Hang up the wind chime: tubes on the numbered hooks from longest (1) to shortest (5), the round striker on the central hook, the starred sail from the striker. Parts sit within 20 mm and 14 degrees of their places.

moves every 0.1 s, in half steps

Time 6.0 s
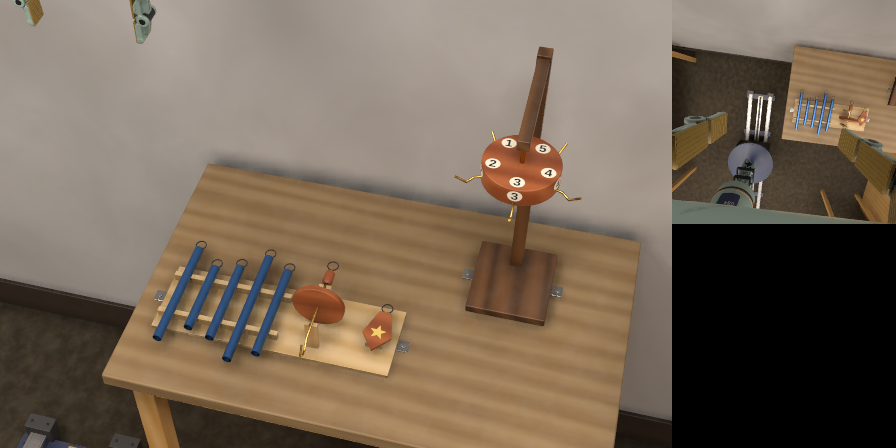C547 R393771614500600500596500473176e328662518

R500500500500500500460
R505520495500500500460
R516550487500500500460
R525578481
R529592478500500502460
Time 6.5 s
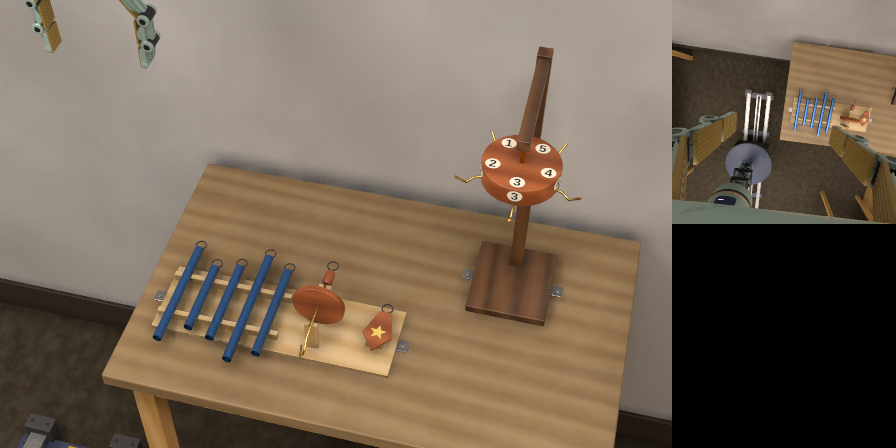C547 R396783611500600500596500473146e330663519

R530596474500502500460
R530596474500502500460
R528596475500500498460
R530598474500500498460
R527596473500500500460
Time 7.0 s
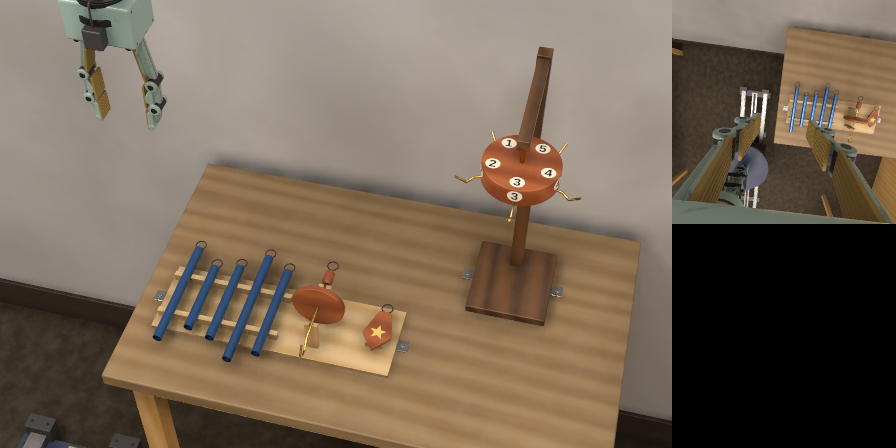C547 R404809604499600499596501472074e339669523

R527594473500500500460
R529596472500500498465
R527598473
R527596473502502498500
R527596473
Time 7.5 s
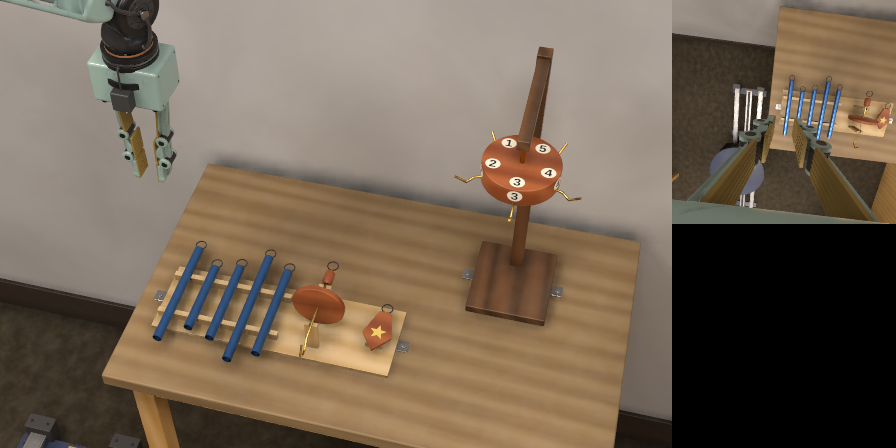C547 R411834597498600499596501471032e349677527

R527598473
R527598473
R527596471
R527596471
R526598473
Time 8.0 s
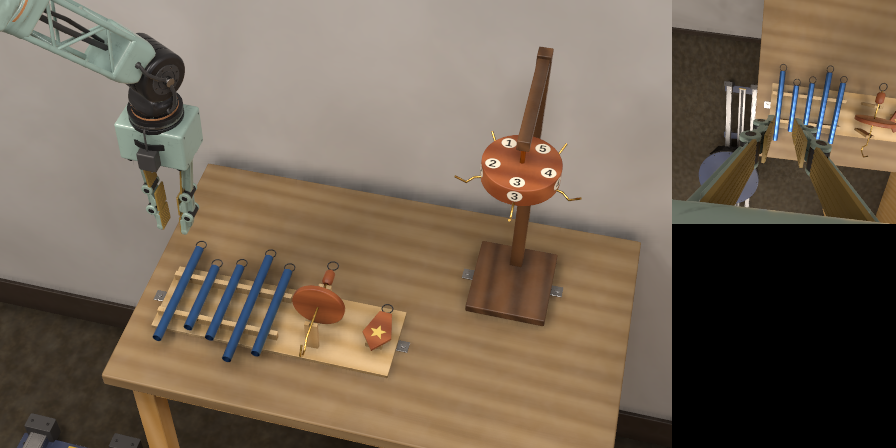C547 R417857590498600499596501472032e361689531

R526598473502502498500
R522594474
R520590478501500496500
R515578483
R508564488
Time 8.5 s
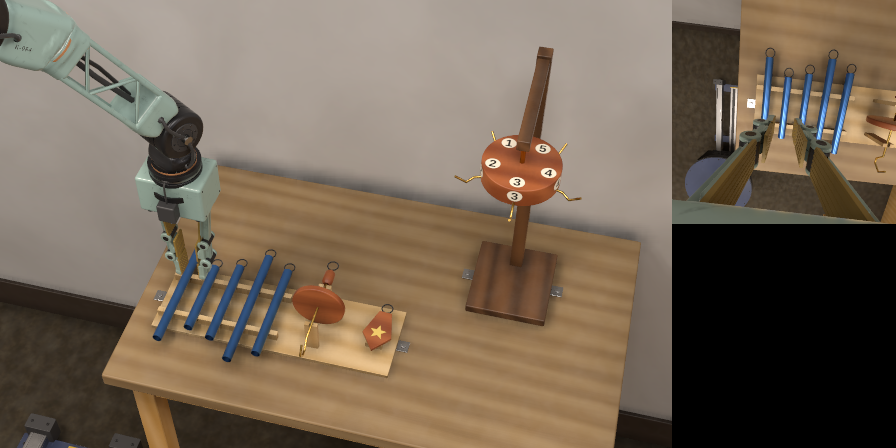C547 R423883584499600499596501471032e373702536

R503542493
hold
R500502500
hold
hold
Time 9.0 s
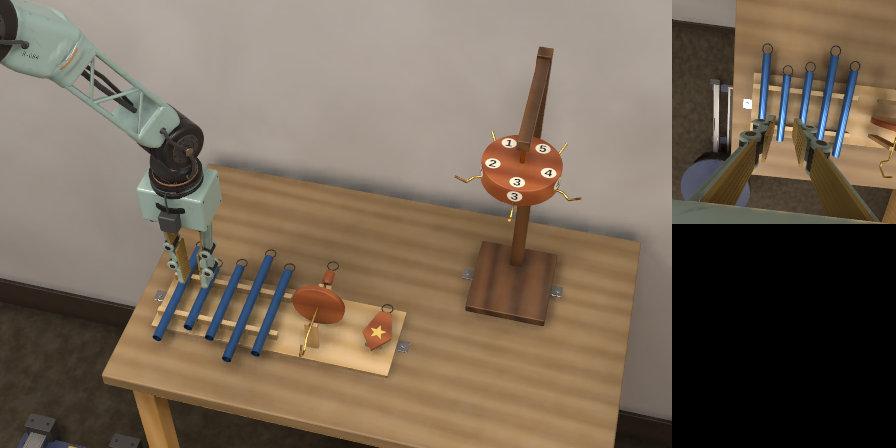C547 R423887583500600500596500471032e374705537

R498522498
R493554497502498500500
R494578499500496500500
R498574498
R500558500
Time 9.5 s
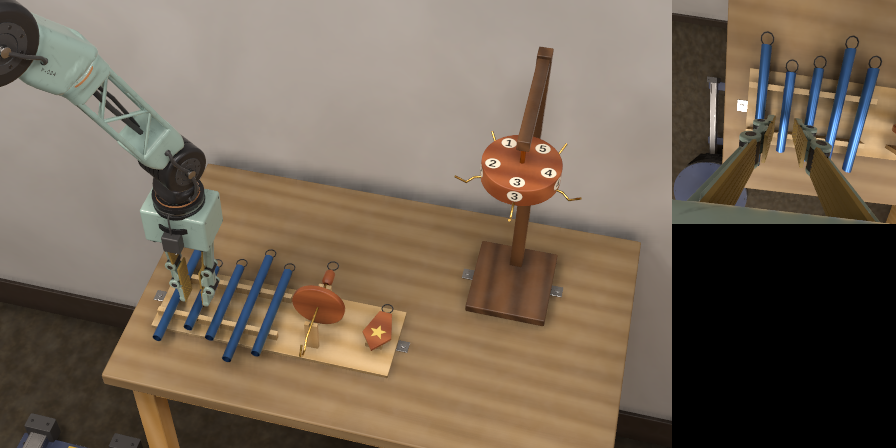C547 R422901583500600499596500473032e378714541

R500544500
R500526500
hold
hold
R500500500502498500468
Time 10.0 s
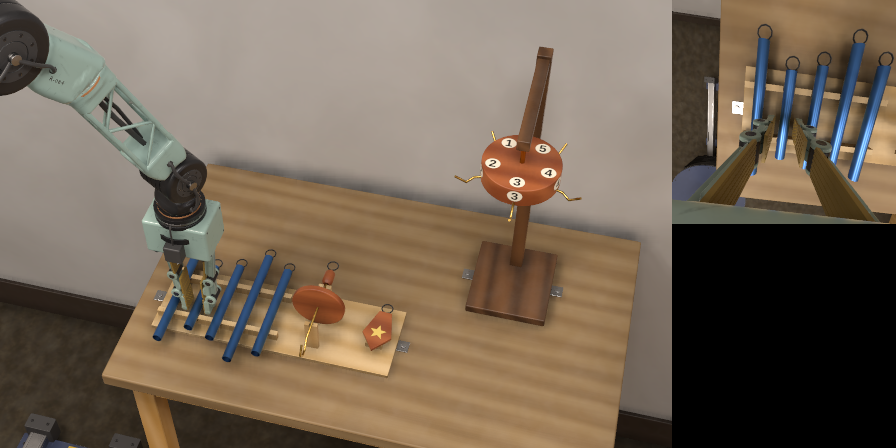C547 R422906583500600500596500473032e380719543

hold
R500500500500500500500
hold
hold
hold
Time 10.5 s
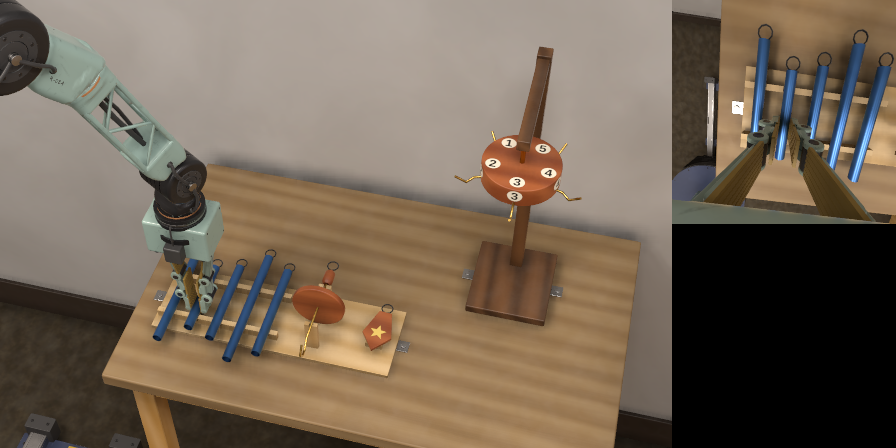C547 R422906583500600500596500473016e380719543

hold
hold
R500476500
R504452499
R521430502503502495500
R546430506506506491500
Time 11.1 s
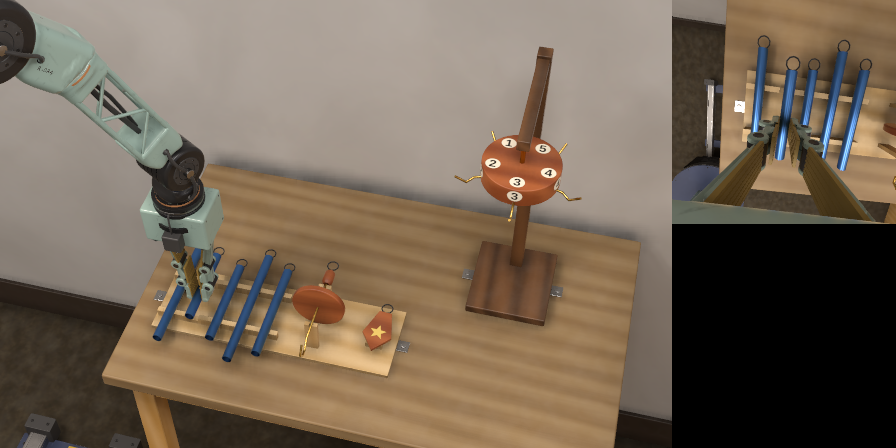C547 R425896583503600502596498472016e378712540

R572434507511508484500
R591440510516510479500
R599446510520512476500
R603448509520514476500
R605450509522512476500
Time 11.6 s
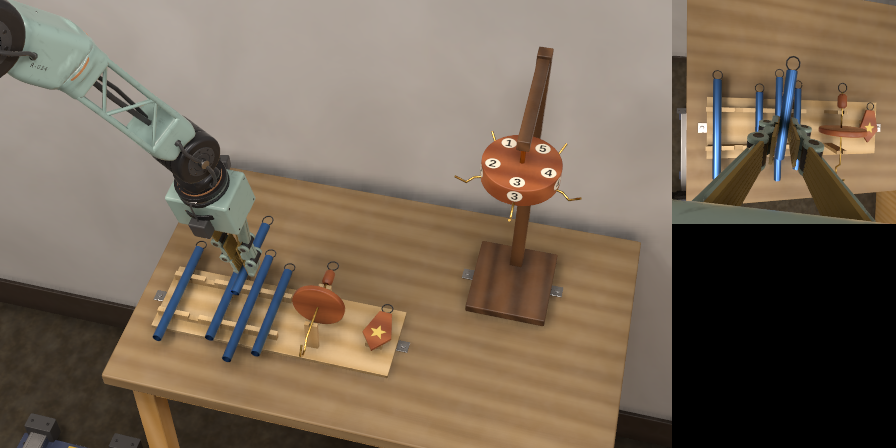C547 R449881585520597515591487461016e379703530

R608452511522512476500
R607454509524512475500
R607458509524514475500
R609460506526512475500
R611460504526512475500
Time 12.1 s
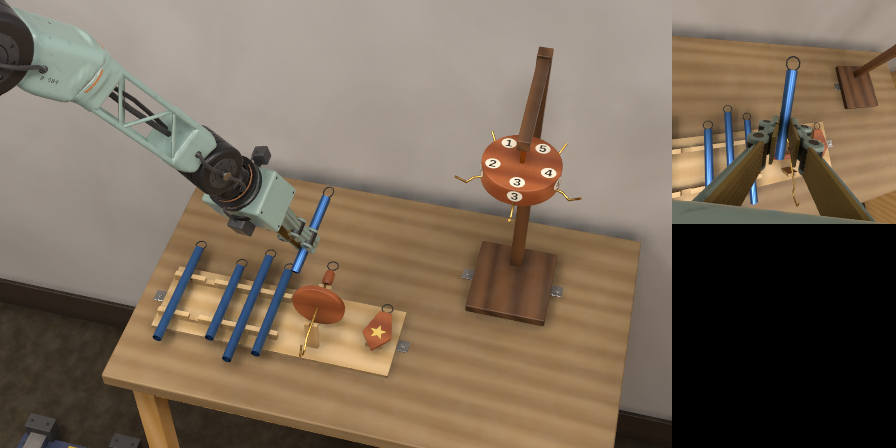C547 R476870588541586529583478448016e384702522

R614462499526510477500
R614464499526510477500
R612466502528510477500
R614466499528512477500
R611468498529510478500
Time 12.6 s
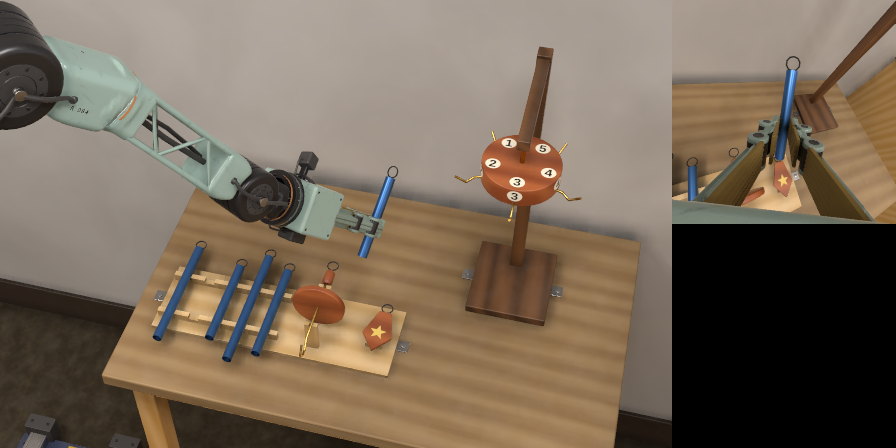C547 R506860587558570542573477436016e393707515

R611468498529508478500
R611468498529506478500
R611470496529506478500
R609468496529504480500
R611468494529504480500
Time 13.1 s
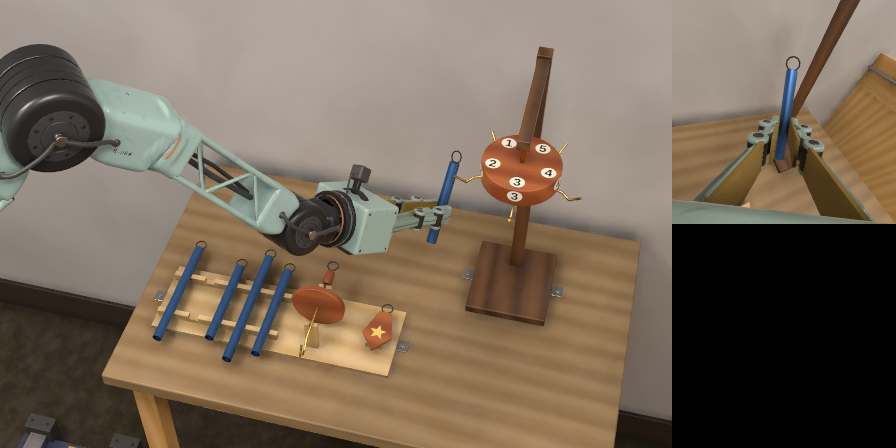C547 R534852586570549552566482427016e405719509

R610468492529504480500
R610466492531502480500
R608466490531502480500
R608464488531502480500
R605462487533502480500
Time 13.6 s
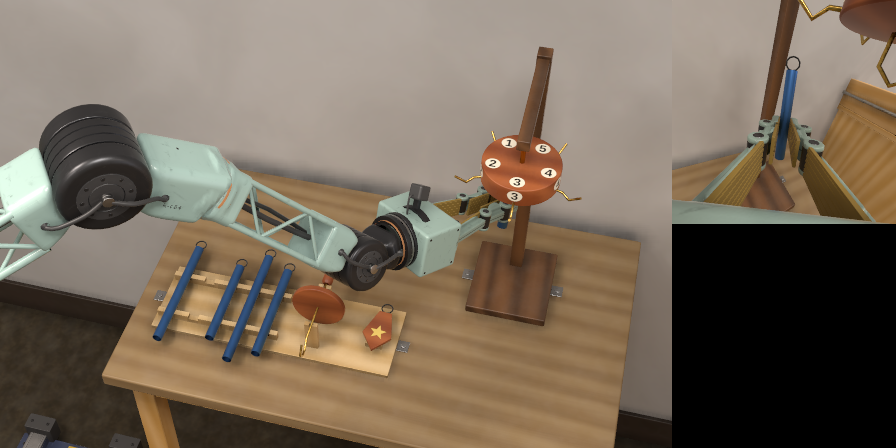C547 R563842583576525560563491423016e418738502

R603460485533502480500
R590458481531500480500
R573456478527500483500
R543456478520502488500
R515460483513502492500
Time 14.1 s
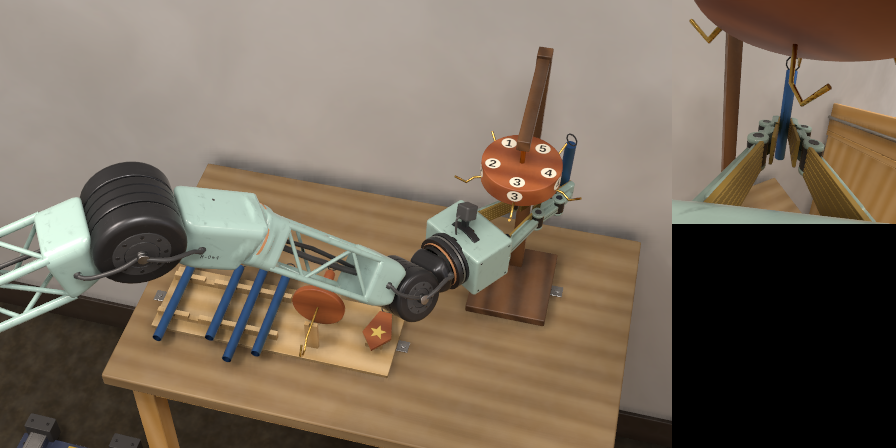C547 R581832578578503563563499422016e427756495

R500474490
hold
hold
hold
R493504493
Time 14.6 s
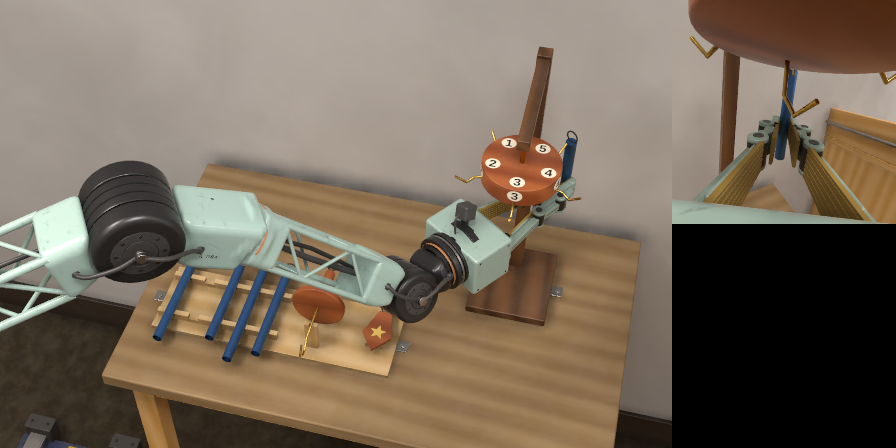C547 R581829577578500562562500422016e427756495

R486508488
R483512485
R485514486500498500500
R488516488
R488516490
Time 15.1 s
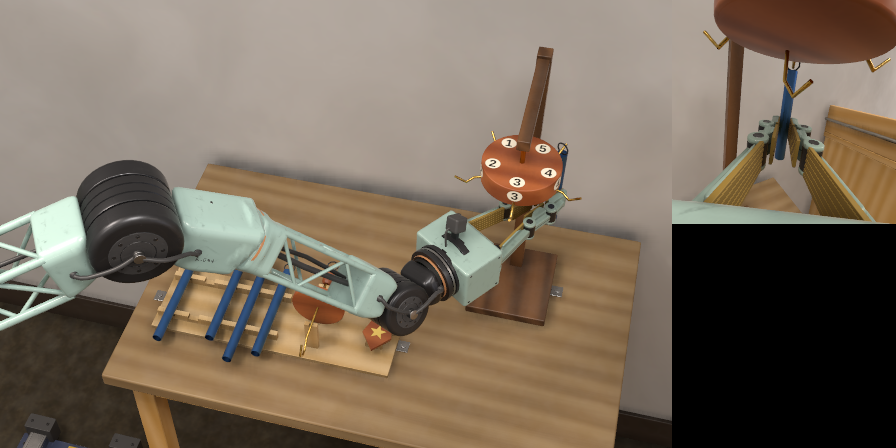C547 R577832573578500563563500422016e427754493

R488518492
R490518492
R495512495
hold
hold
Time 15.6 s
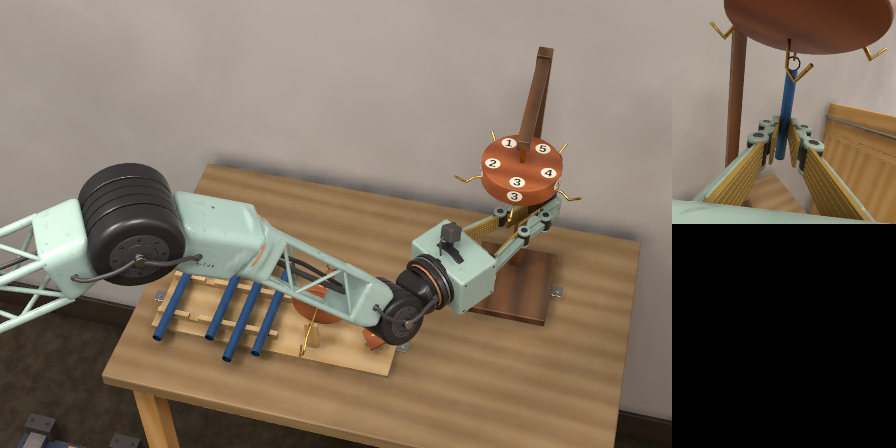C547 R575835572578500563563500422016e427755493

R500500500500500500516
hold
hold
hold
hold
hold
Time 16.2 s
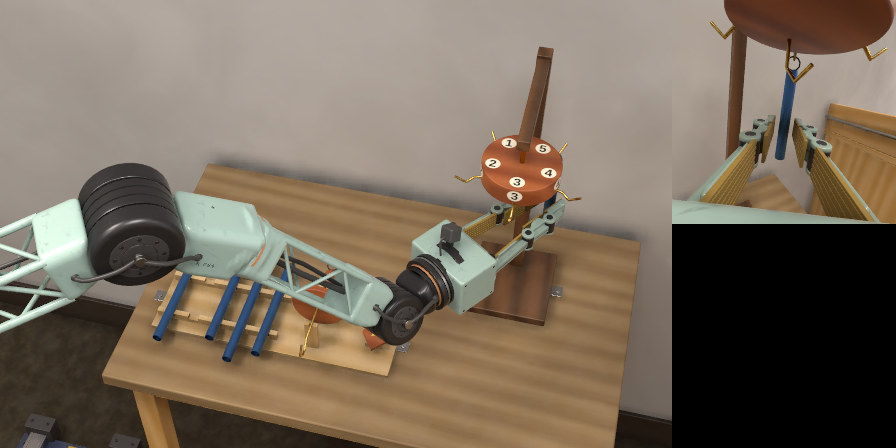C547 R575835572578500563563500422032e427755493

R483500485
R462502472
R441506466494500503500
R426518475487500508500
R411526490478500512500
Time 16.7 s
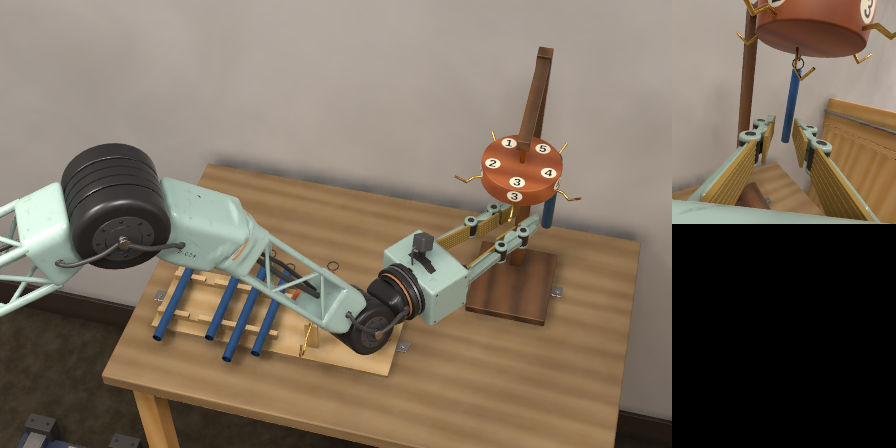C547 R562838566578506562562498422032e424744491

R401536506470498516500
R399540515467498518500
R397542517465498519500
R395542517465498521500
R398544519465498521500
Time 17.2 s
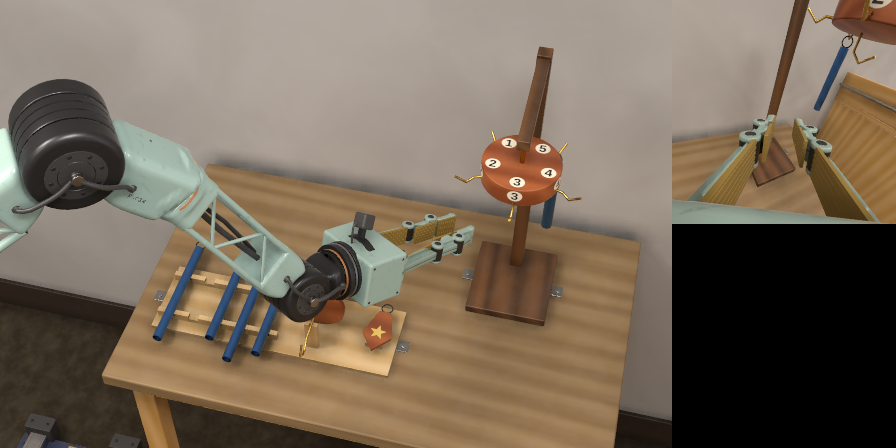C547 R536848569575533557564485424032e413723497

R397544517465496521500
R395544517465496521500
R397542515466496523500
R393542518466494523500
R395542515466492525500
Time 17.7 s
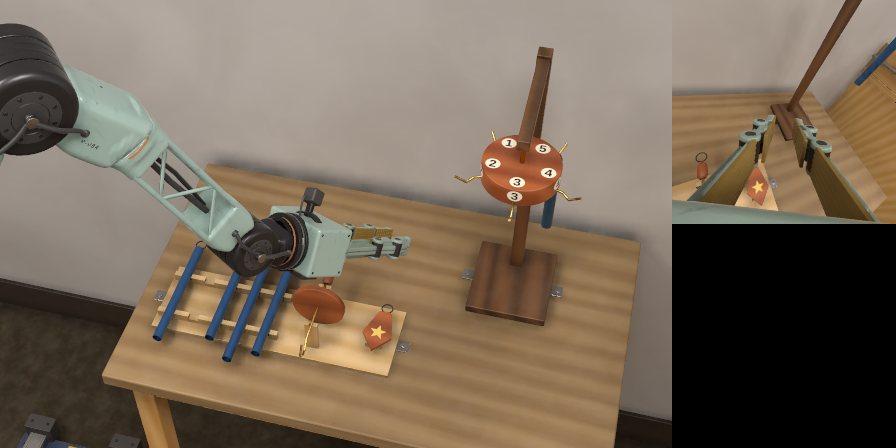C547 R509859574566559546570476432032e400709506

R394544511466492525500
R394538511466490527500
R394540511466490527500
R396540509468488526500
R394540509469488528500
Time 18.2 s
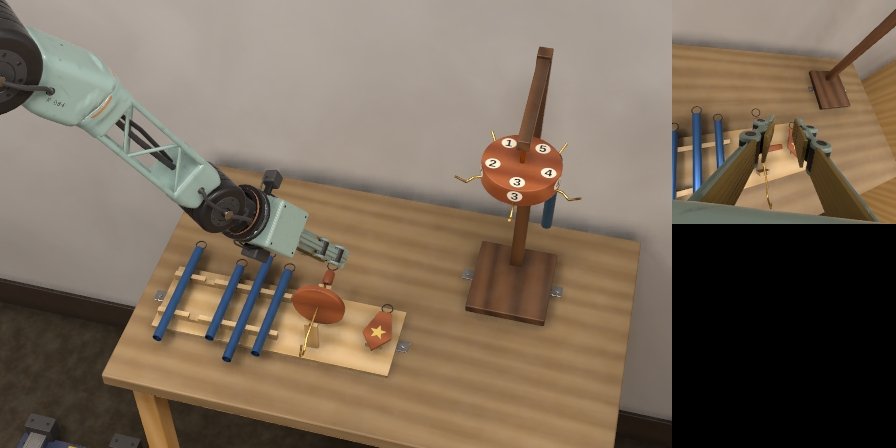C547 R482869576548582532580474446032e389701514

R398540507469488528500
R396538511471486528500
R394540509471486528500
R392540510471486530500
R396540507473486529500
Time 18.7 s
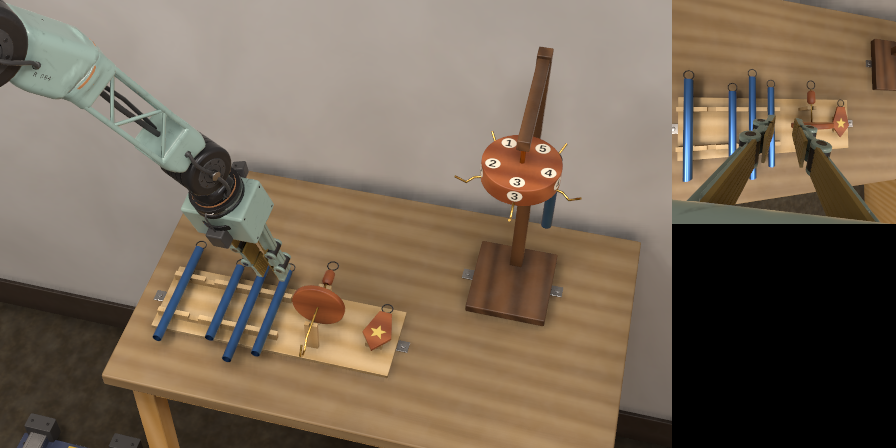C547 R456879579524596515591483461032e382701523

R397544505475484531500
R401546504479486530500
R413548504481488530500
R436548504486490523500
R460548503491492516500
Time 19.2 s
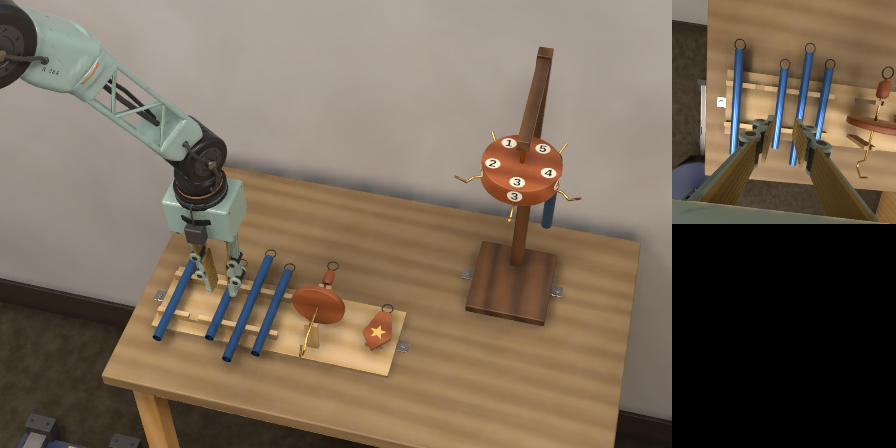C547 R435890580503600501596498473032e381709534

R482532499
R494514499
R500500500
hold
R500504500
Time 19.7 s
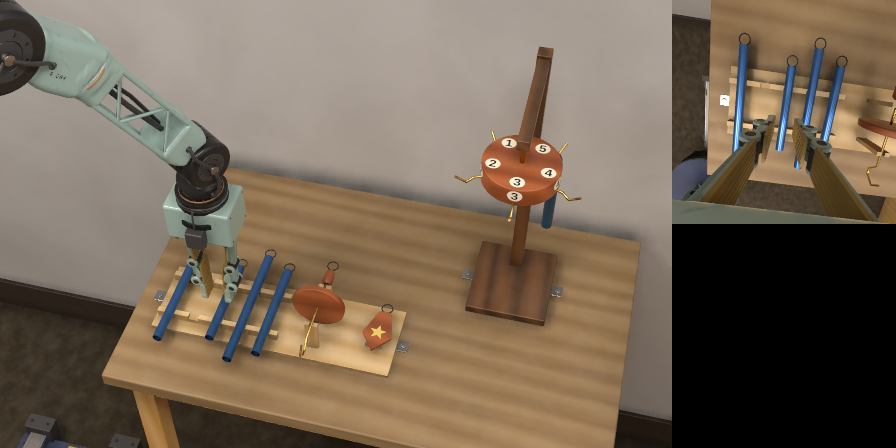C547 R433893580500600500596500474032e382712535

R500524502
R500546502
R500552502
R500544500
R500532500
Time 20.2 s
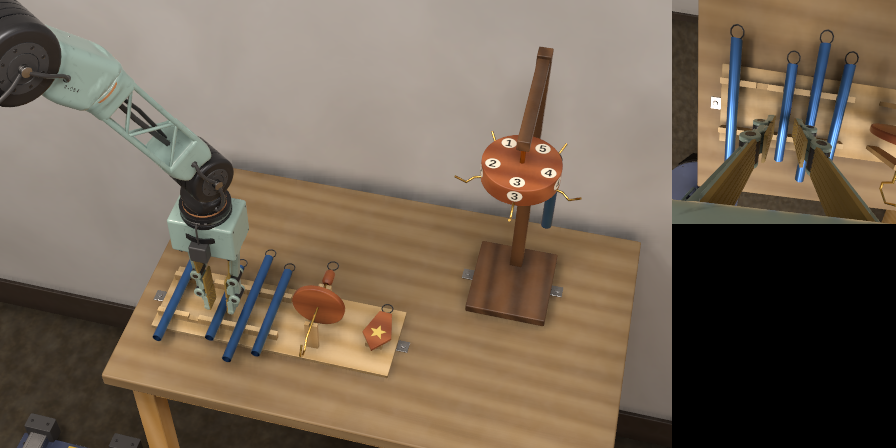C547 R434903580500600499596500474032e385719538

R500528498
R500514500
hold
hold
R500500498500502500468
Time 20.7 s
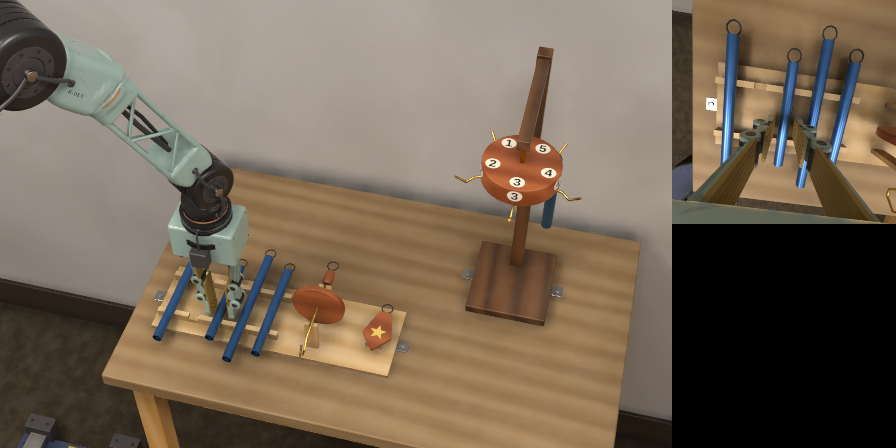C547 R434906580500600500596500474032e386722539

hold
R500500500500500500500
hold
hold
hold
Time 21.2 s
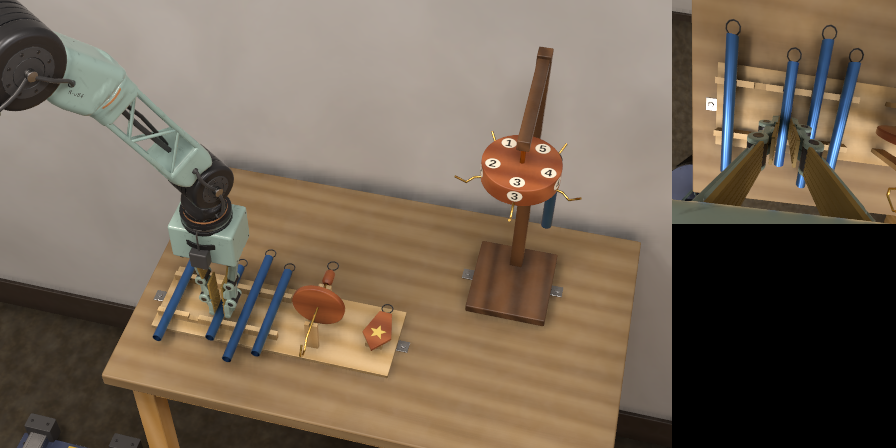C547 R434906580500600500596500473016e386722539

hold
hold
R500476500
R502452500502500500500
R519430494506504497500
R540430486511510492500
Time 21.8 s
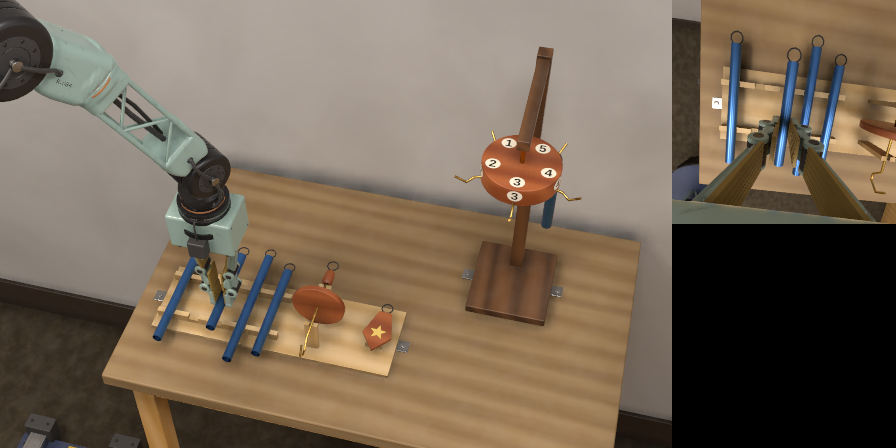C547 R436896580503600503596498471016e384715536

R567432479518516487500
R585436474523518482500
R597444472524520477500
R597448472522522474500
R599454472521522472500
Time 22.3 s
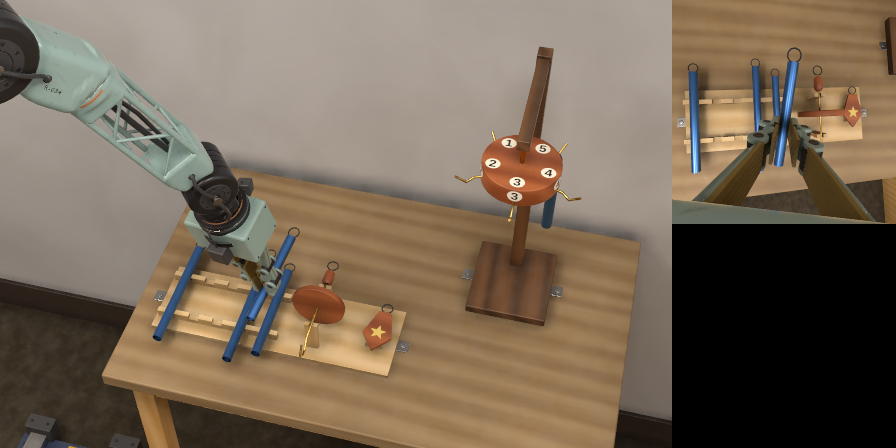C547 R459881572522596519588489454016e386702520

R599458472519522470500
R601462473519522470500
R601466475519524468500
R604472471519522468500
R607474472519524468500
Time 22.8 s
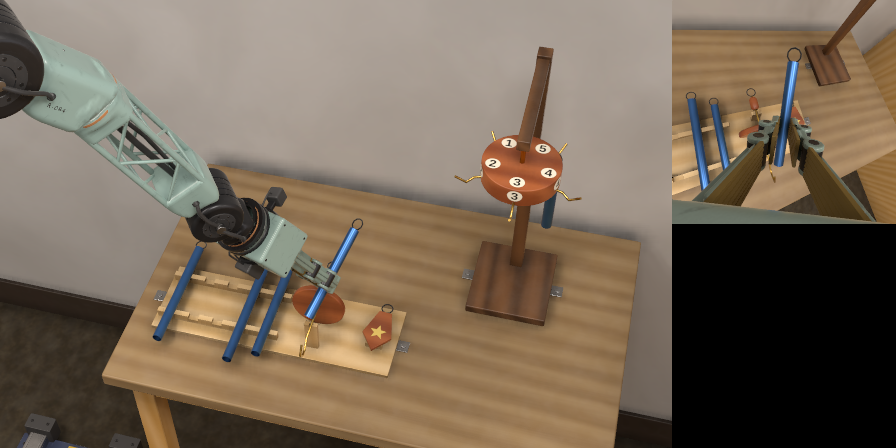C547 R485871565549583527573478435016e389700512

R606474478517524470500
R606476480517526468500
R607478482515526469500
R607474484515528469500
R605476485513530469500
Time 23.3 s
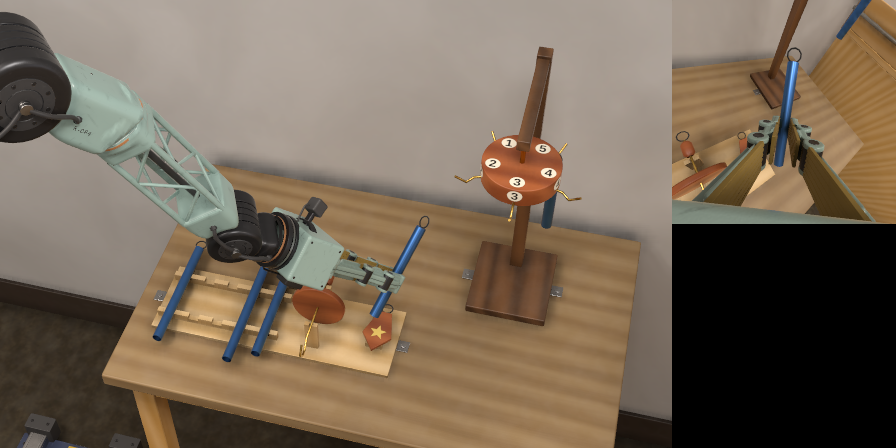C547 R513864559573565523550473417016e397708510

R605474487513530469500
R602474489511530470500
R600474490511530472500
R599476488509532472500
R597474488509532470500
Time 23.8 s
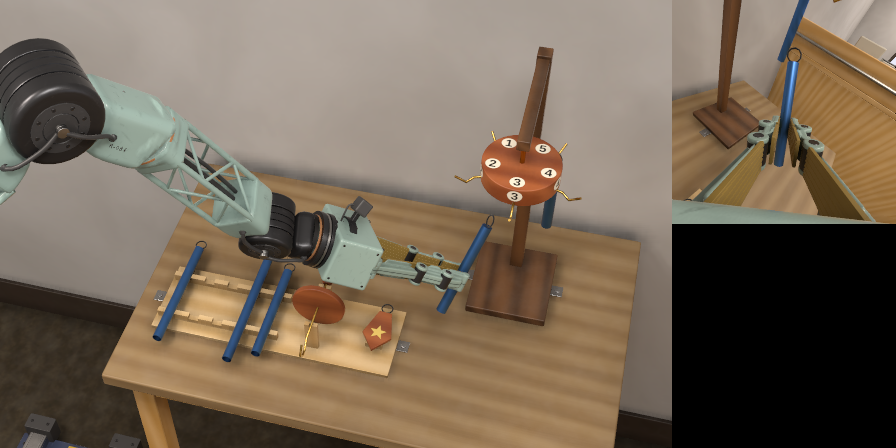C547 R540857554589546506520473406016e403722515

R596472490511532470500
R594474489511530470500
R593474487511530470500
R591472487511530470500
R587468488511530470500
